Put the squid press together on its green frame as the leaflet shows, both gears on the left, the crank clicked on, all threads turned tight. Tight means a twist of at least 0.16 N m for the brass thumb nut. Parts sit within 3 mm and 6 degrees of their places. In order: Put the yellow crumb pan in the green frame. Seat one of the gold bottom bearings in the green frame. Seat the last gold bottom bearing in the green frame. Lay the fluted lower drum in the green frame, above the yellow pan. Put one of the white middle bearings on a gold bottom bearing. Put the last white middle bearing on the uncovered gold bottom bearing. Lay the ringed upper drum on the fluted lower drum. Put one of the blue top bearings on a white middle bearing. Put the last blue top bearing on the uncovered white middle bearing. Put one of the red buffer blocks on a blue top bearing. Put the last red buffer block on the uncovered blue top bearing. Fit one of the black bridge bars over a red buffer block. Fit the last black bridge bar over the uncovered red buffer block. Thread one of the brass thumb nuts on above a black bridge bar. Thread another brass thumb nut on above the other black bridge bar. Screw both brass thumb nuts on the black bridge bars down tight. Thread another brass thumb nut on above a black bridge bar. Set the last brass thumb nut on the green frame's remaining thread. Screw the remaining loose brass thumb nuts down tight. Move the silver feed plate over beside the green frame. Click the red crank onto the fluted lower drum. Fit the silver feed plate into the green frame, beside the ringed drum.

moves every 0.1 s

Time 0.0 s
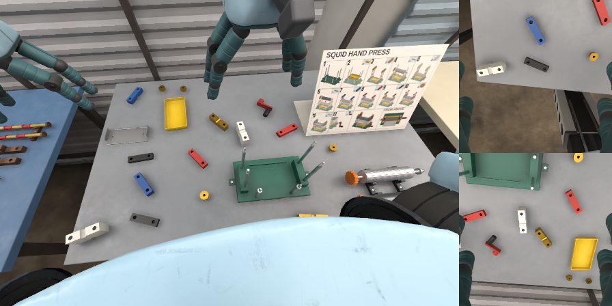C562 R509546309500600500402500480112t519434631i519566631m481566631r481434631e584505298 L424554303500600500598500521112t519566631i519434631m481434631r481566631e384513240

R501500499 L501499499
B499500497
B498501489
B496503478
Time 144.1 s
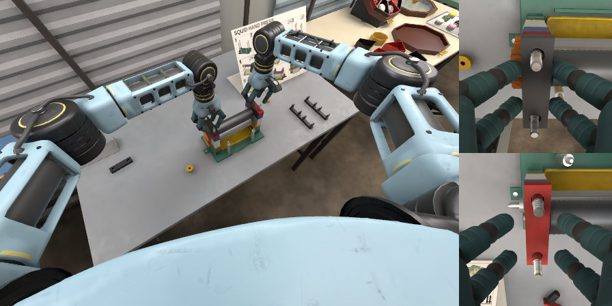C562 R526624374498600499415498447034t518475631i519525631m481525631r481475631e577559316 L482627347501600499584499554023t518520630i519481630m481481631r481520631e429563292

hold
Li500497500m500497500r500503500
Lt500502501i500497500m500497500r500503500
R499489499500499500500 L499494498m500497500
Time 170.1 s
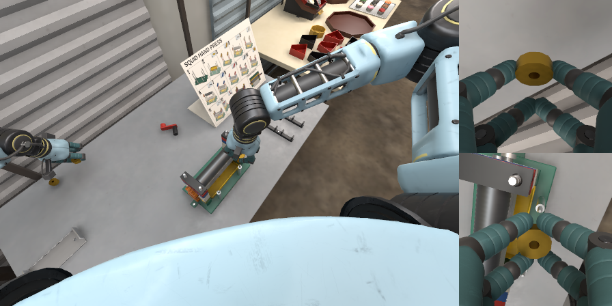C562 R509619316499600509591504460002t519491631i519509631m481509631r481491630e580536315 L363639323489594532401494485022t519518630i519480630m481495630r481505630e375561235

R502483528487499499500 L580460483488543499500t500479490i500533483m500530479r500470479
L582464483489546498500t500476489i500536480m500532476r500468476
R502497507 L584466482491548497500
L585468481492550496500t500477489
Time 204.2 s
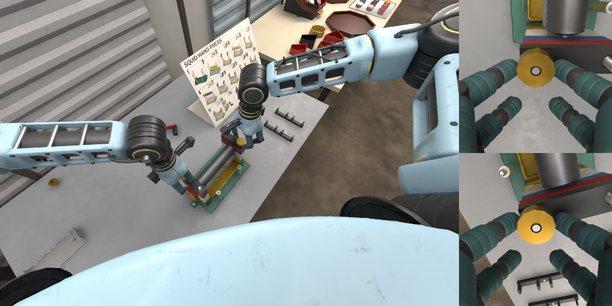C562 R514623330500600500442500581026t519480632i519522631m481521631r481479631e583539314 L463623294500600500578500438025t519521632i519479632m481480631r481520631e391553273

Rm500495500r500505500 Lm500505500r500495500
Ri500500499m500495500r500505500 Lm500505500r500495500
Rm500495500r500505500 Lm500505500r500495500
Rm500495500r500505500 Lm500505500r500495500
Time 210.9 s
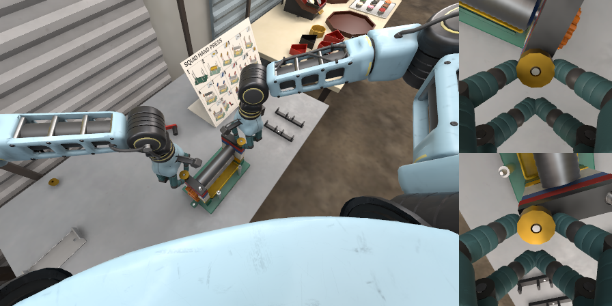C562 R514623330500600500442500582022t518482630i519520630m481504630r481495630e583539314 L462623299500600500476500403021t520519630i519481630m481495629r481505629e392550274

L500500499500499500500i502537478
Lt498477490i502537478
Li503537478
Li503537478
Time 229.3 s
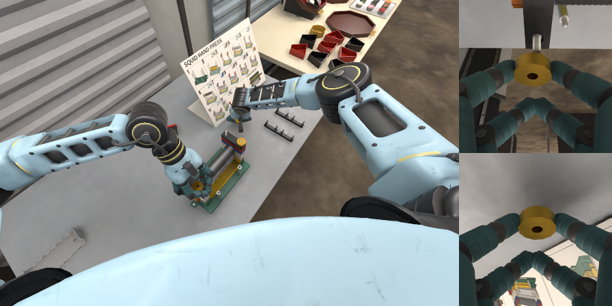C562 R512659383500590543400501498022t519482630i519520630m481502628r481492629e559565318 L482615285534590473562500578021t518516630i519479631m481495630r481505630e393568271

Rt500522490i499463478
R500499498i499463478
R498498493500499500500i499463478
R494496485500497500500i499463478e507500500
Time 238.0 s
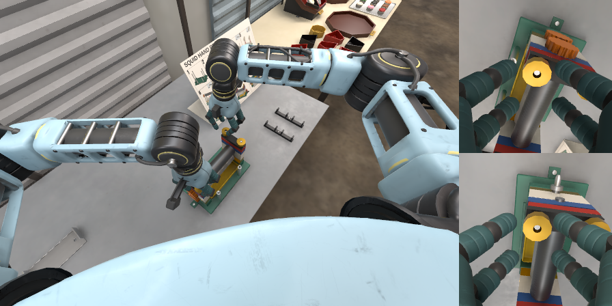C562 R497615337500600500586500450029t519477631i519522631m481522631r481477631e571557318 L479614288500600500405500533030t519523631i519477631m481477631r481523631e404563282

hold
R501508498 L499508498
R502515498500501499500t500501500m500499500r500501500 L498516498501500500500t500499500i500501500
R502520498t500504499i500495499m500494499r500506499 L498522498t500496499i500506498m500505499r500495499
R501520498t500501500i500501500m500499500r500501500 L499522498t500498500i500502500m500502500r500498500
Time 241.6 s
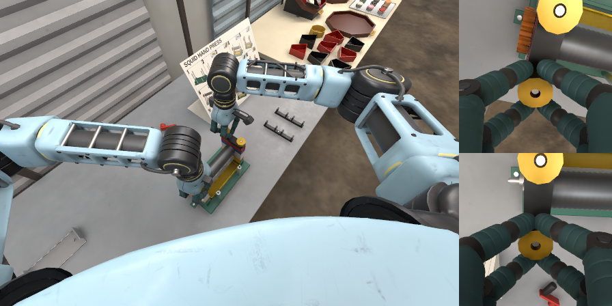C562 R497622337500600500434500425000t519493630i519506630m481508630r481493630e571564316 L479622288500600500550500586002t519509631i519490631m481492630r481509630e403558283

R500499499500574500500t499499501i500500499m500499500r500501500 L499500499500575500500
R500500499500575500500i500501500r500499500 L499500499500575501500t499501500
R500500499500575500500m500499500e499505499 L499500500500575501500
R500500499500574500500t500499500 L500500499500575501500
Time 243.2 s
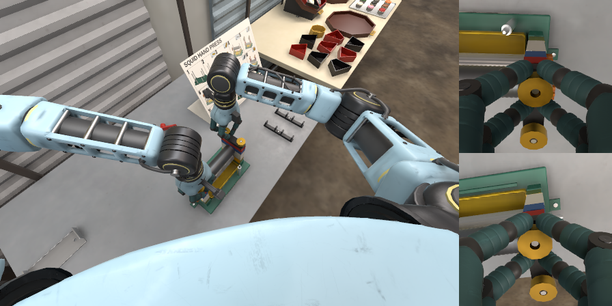C562 R498622337500600500579500562001t519490631i519508630m481510630r481492631e569576313 L479623288500600501432500427002t519509631i519490631m481491630r481509631e406546285

R500500499500568500500t500497500i500505500m500503500r500496500 L500500499499568500500t500504500i500497500m500496500r500503500
R500500499501543500500t500494501i500508501m500506501r500492501 L500500499500544500500t500507500i500494500m500493500r500507500
R500500499501505499500t500493501i500508501m500507501r500492501 L499500499500505500500t500508501i500493501m500492501r500507501
R500499499500468500500i500507501r500493501 L499500499500468500500t500506501m500493501e498500499
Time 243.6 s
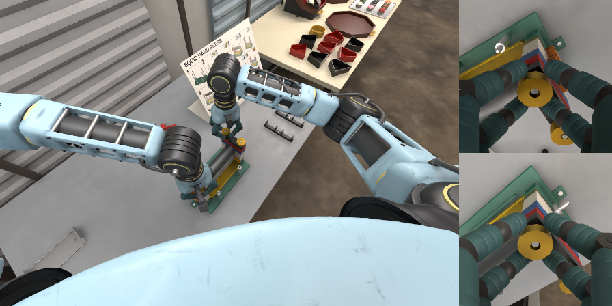C562 R498623337500600500596500528015t519484631i519515631m481515631r481485631e569579312 L479623288500600500409500458015t519516631i519485631m481485631r481515631e406545285

R500499499500444500500i500503500e502489505 L500500499500444500500t500503500r500503500
R500499499500432500500 L500499499500432500500i500499500m500499500
R501499499500427500500 L501499499500427500500
R500500499500425500500r500500499 L500500499501425500500
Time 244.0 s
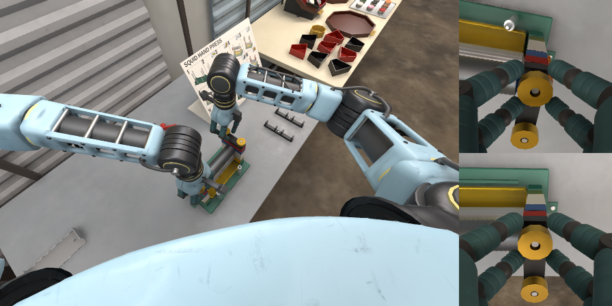C562 R498622337500600500552500586018t519483632i519517631m481517631r481482632e570575313 L479623288499600500462500408018t519517631i519483631m481483631r481517631e406545285

R500499499499424500500e501487505 L500500499501424500500
R500499499499424500500 L500500499501424500500
R500499499499424500500 L500500498501424499500
R500500499500424500500 L500499499501424499500
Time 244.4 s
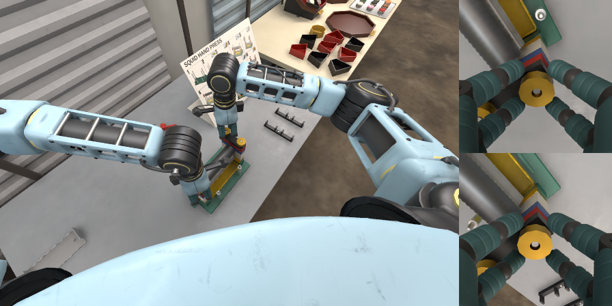C562 R498622337501600500469500595018t519483632i519517631m481517631r481483631e570571314 L479623288500600500545500410018t519517631i519483631m481483631r481517631e406548285

R500500499500424500500 L500499499501424499500
R501499499500424500500e501489503 L500499499500424500500
R501499499499424500500 L501500498500424500500
R500499499499424500500 L501500499500424500500
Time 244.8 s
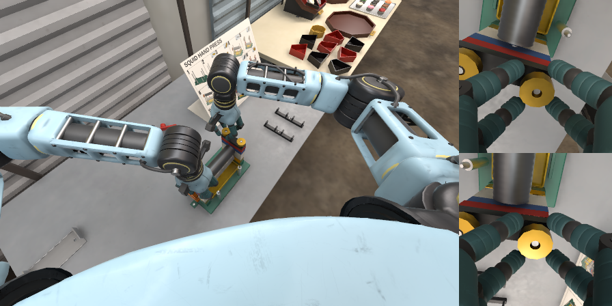C562 R498622337500600500408500539018t519483632i519517631m481517631r481483631e571568315 L479623288500600500597500475018t519517631i519483631m481483631r481517631e405552284

R500500499499424500500 L500500499500424500500
R500499499500424500500 L500500499501424500500e497509498
R500499498500424500500e500490503 L500500498501424500500
R500499498500424500500 L500500498501424500500
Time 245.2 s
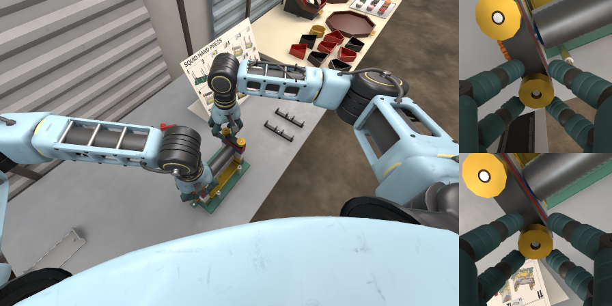C562 R498622337500600500410500457018t519483632i519517631m481517631r481483631e571566316 L479622288500600500583500556018t519517631i519483631m481483631r481517631e404555283

R500499499500424500500 L500500499500424500500
R500500499500424500500 L500500499500424500500
R501500499500425500500 L500500499500424500500
R500500499500425500500 L500499499500424500500e499511497
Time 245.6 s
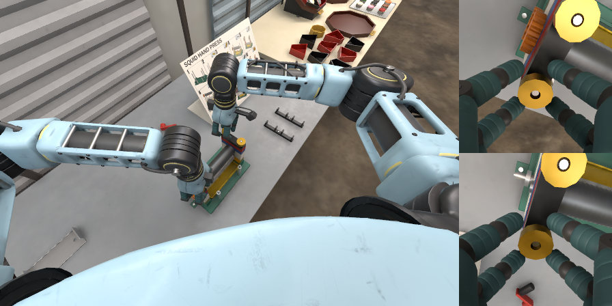C562 R498622337500600500473500404018t519483632i519517631m481517631r481483631e571563317 L479622288500600500512500599018t519517631i519483631m481483631r481517631e404559283

R500499499500424500500 L501500499500424500500
R500499499500424500500t500506500i500495500m500494500r500504501e498492502 L501500499501424500500t500495500i500505500m500505500r500495500
R500499499500424500500 L500500499501424500500
R501499499500427500500t500506499i500495500r500504500 L500499499501427500500i500505500
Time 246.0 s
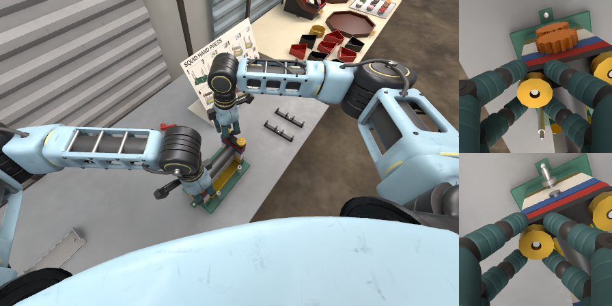C562 R498622337500600500555500416010t519487632i519514631m481513631r481485631e571561317 L479623288499600500433499574010t519513631i519487631m481486631r481513631e403563282

R500500498500431500500t500502499i500499499m500498499r500502499 L500500499500431499500t500499500i500501500m500501500r500499500e499510496
R500499499500445500500t500504498i500495498m500494497r500506497 L500500499500446499500t500497499i500506498m500505498r500495498
R500499499500466500500t500507497i500490496m500489495r500511496 L500500499500466500500t500494498i500510496m500510496r500490496
Rt500509497i500487495m500487495r500513495 Lt500492497i500513495m500513495r500488495
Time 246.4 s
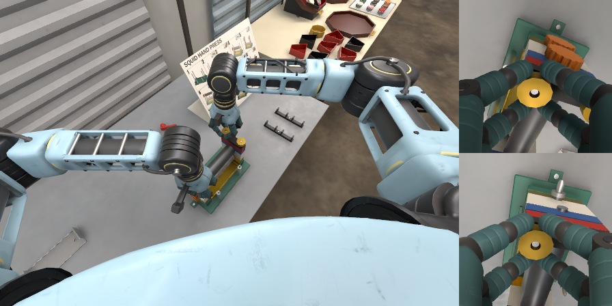C562 R498622337500600500591500459000t519492629i519509629m481508629r481491629e571560317 L479623288500600500404500527002t519510630i519491630m481491629r481508629e403566281

Rr500510496 Lt500493497i500511495r500490496
Lt500496499i500509497m500507498r500493498
Rr500508497 Lt499498499i500507497m500505498r500495498
R500499499500503500500t499504499i500493498m500492497r500507498 L500499499500503500500t499499500i500506498
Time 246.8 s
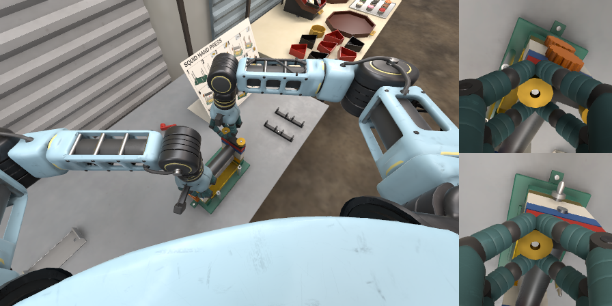C562 R497622337500600500592500461000t519494629i519507629m481507629r481493629e571560317 L479623288499600500403499524000t519507629i519492630m481493629r481507629e403566281

R500500499500519500500t499503499i500494498m500493497r500506498 L500499499500519500500t499498499i500507497r500495498
R500500499500538500500t499502499i500495498m500494498r500505498e500500500 L500499499500538500500
R500500499501556500500t499500500i500499500m500498500r500501500 L500500499500556500500
R500500499501567500500 L499500499500567500500
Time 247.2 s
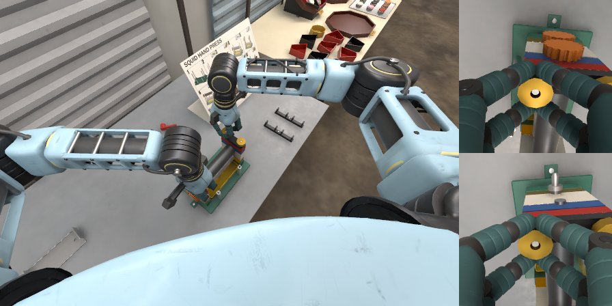C562 R498622337500600500568500426000t519493630i519508630m481508630r481493630e571560317 L479623288500600500422500562000t519507629i519492630m481493629r481507629e403565281

R500500499500572500500m500498499r500500501 L499499499500573500500t500496499i500509496m500507497r500493497
R500500499500575500500t500499500i500500501m500499499 L499499499500575500500i500510496m500508497r500491497
R500500499500576500500i500501500r500499500 L499499499500576501500t500495498i500510495m500509496r500491496e501485504
R500500499500576499500m500500499 L500500499500576501500i500509496m500508497
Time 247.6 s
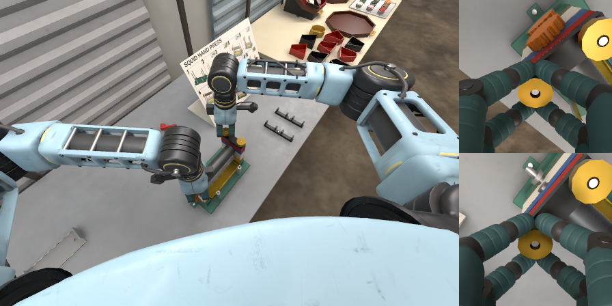C562 R497622337500600500491500400000t519492630i519508630m481508630r481492630e571563317 L479623288500600500494500600000t519507629i519493630m481493629r481507630e403561282

R500500499500576499500m500500501e499505499 L499500499500576501500t500498499i500506497m500506498r500494498
R500500499500576500500 L499500499500576500500t500499500i500504498m500503499r500496499
R500500499500576500500t500502500i500498500m500496499r500502500 L499500499500576500500t500500501i500503499m500502500r500498500
R500500499501576500500t500502499i500497499m500495498r500503499 L499500499500576500500t499501501i500502500m500501500r500499500
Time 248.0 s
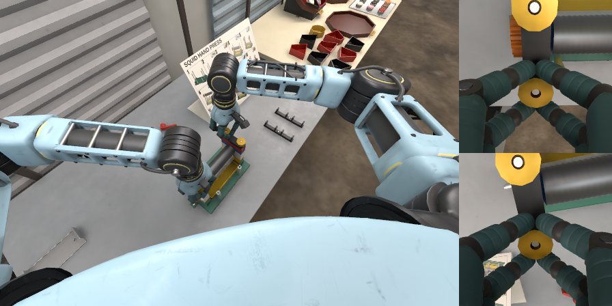C562 R498622337500600500419500441000t519492630i519508630m481508631r481492630e571565316 L479623288500600500571500570000t519507630i519492630m481493630r481508630e404557283

R500500499501576500500m500496498r500502499e499505499 L499500499500576501500i500501500
R500500499500576500500t499500500i500499500m500498499r500501500 L500500500500576501500i500501500m500499500r500499500
R500500499500576500500m500499499r500499500 L500500500500576501500t500501500i500500499
R500500499500576500500t500499500i500501500 L500500499500576500500r500499500e502488502
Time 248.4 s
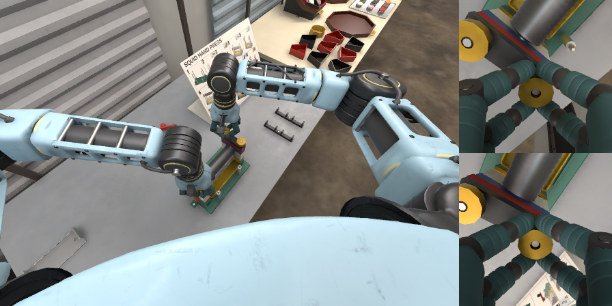C562 R498622337501600500403501522000t519492630i519508630m481508630r481492630e571567316 L479623288499600500600501492000t519508630i519492630m481493630r481508631e404554284

R500500499501576500500m500500499 L500500499500576500500r500500499
R500500499501576500500r500498501 L500500499500576500500i500499500m500499501r500501500
R500500499501576500500t500501500i500499500m500498499r500501500 L500500499500576500500
R500500499500576500500t500504499i500495498m500493498r500505498e499508497 L500500499500576500500
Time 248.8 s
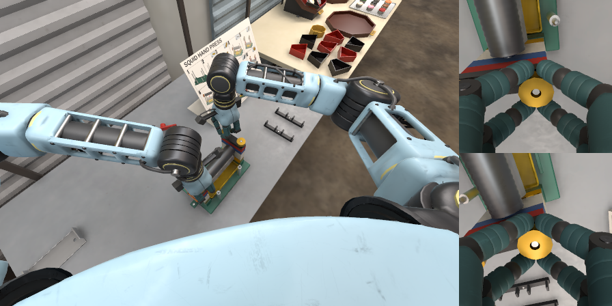C562 R497622337501600500453500588000t519491630i519507630m481508630r481492630e570570315 L479623288500600501560501420001t519508630i519491630m481493630r481509630e405550285

R500500499500576500500t500507498i500491496m500489496r500510496 L500500499499576500500i500501500r500499500
R500500499501576500500r500509496 L499500499500576501500i500501500
R500500499501576500500t499504499i500495498m500493497r500506498 L500500499500576501500
R500500498501576500500t499502499i500497499m500496498r500503498e498510497 L500500499500576500500
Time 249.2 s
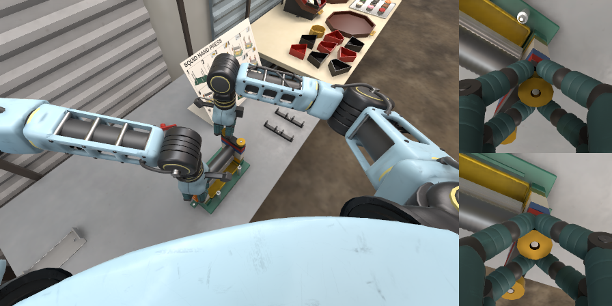C562 R498623337501600500535500594000t519493630i519506629m481507630r481493630e570573314 L479623288500600501479501402001t519508630i519491631m481492630r481509631e406548285

R500500498501576500500t499500499i500499499m500498499r500502499 L499500499499576500500m500499500
R500500499501575500500t499500500i500499500r500501500 L499500499499576500500t499501501i500501500r500501500e504489501
R500500499501571500500t500498500i500502500m500501500r500499500 L500500499500572501500t499503501i500498500m500497500r500502500
R500500499500561500500t500494501i500506501m500506501r500494501 L499500499500561500500t500506501i500495501m500493501r500506501
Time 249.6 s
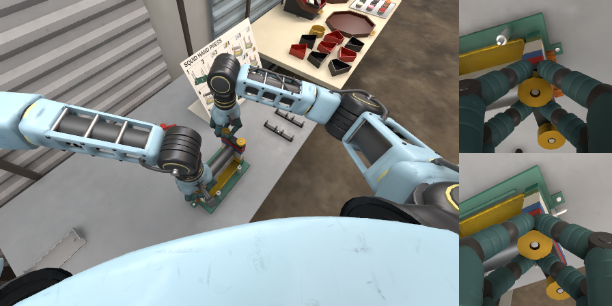C562 R498623337500600500589500546000t519492630i519507629m481508630r481492630e569577313 L479623288500600500419500442002t519509631i519491631m481492630r481509631e406544285

R500500499500526500500t500492501i500510502m500509501r500491501 L499500499500525500500t500508501i500493501m500491501r500507501
R500500499500487500500t500492501i500510502m500509501r500491502 L500500499500486500500t500507500i500493500m500492501r500506500
R500499499500454500500i500508501r500492501 L500500499500454500500m500493500r500504500
R500499499500437500500t500498500i500504500r500496500e502487506 L501500499500437500500m500497500
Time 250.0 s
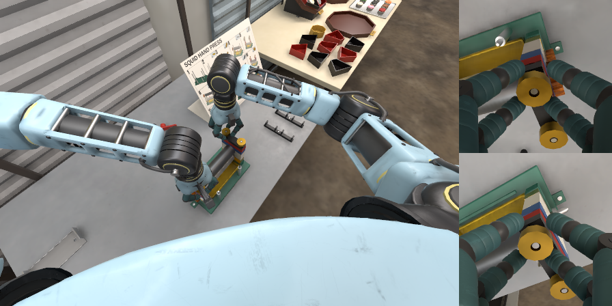C562 R498623337500600500587500549018t519483631i519517631m481517631r481483631e569578312 L479623288500600500421500438018t519517631i519483631m481483631r481516631e407544285

R500499498500428500500i500501500m500501500r500499500 L501500499501429500500i500499500m500499500
R500499499500426500500 L500500499501426500500m500501500
R500499499500425500500i500499500 L500499499501424500500
R500499499500424500500 L500499499500424499500
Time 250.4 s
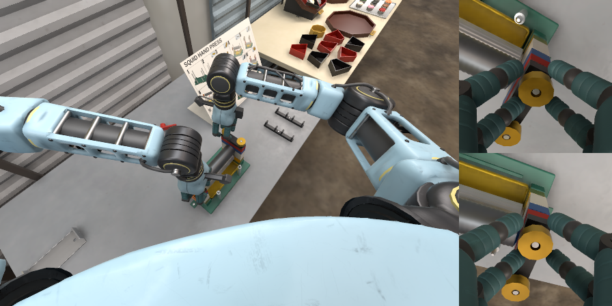C562 R498622337501600500533500595019t519483631i519518631m481517631r481483631e570573314 L479623288499600500482500402019t519518631i519483631m481483631r481517631e406547285

R501500499499424500500 L500500499500424499500e497506499
R501499499499424500500 L500500499501424500500
R501500499499424500500e501487504 L500500498501424500500
R500499499500424500500 L500499498501424500500
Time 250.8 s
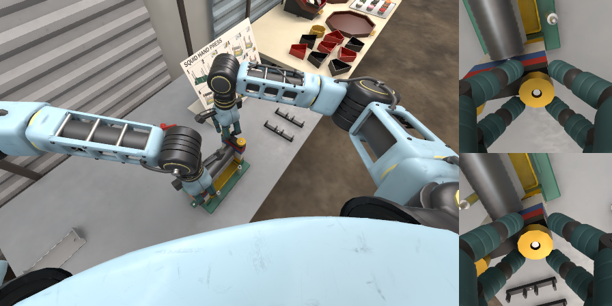C562 R498623337501600500450500587018t519483631i519517631m481517631r481483631e571570315 L479623288500600500562500422019t519518631i519483631m481483631r481517631e405549285

R500500499500424500500 L500499499500424500500
R500499499500424500500 L500500499500424499500
R500499499499424500500 L500500499501424500500
R500499499499424500500 L500500499501424500500
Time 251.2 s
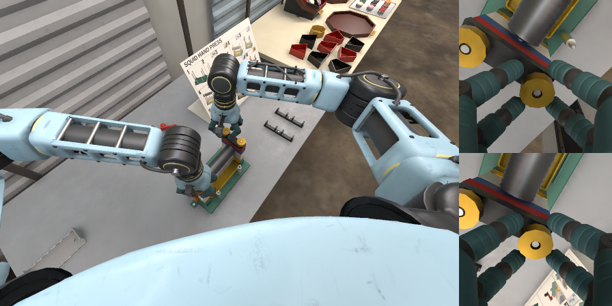C562 R498623337500600500400500509018t519483631i519517631m481517631r481483631e571567316 L479623288500600500600500506019t519518631i519483631m481483631r481517631e404553284

R500500499499424500500e498491503 L501500499501424500500
R500500499500424500500 L501500499500424500500
R500499499500424500500 L500500498500424500500
R500499498500424500500 L500500499500424500500e498508498
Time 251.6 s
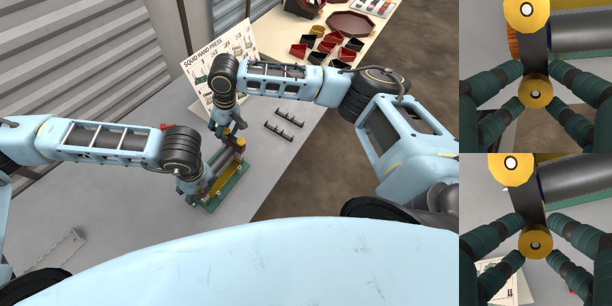C562 R498623337500600500428500431018t519483631i519517631m481517631r481483631e571565316 L479623288500600500561500579019t519518631i519483631m481483631r481517631e404557283

R500499499500424500500 L500500499501424500500
R500499499500424500500 L500500499501424500500
R500500499500425500500e498492502 L500499499500424500500
R500500498500424500500t500505500i500495500m500495500r500505500 L500499499500424499500t500495500i500505500m500505500r500495500
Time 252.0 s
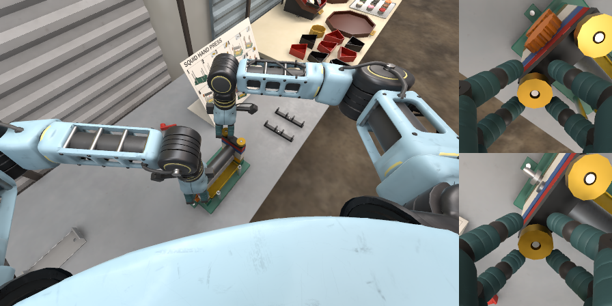C562 R497623337500600500505500400018t519483631i519517631m481517631r481483631e571563317 L479623288500600500480500598019t519518631i519483631m481483631r481517631e404560282

R501499499500424500500 L500500499500424500500
R501499498500425500500t500505500i500495500m500495500r500505500 L500500498500425500500t500495500i500505500m500505500r500495500
R500499499500429500500t500501499i500498499m500498499r500502499 L500500498500429500500t500499500i500502500m500502500r500498500
R500499499500437500500t500505498i500493497m500493497r500507497 L501500499501437500500t500496499i500506498m500506498r500493498
